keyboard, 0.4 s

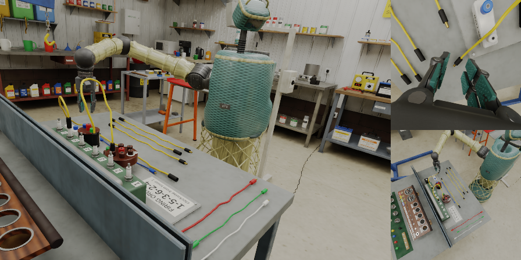R -483 360 1157, 1 100 0, -98 1 -18, 36. Base. Camera 467, 4 34 94, 99 -11 0

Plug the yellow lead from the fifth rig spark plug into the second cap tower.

> a10 f43 s6 q3
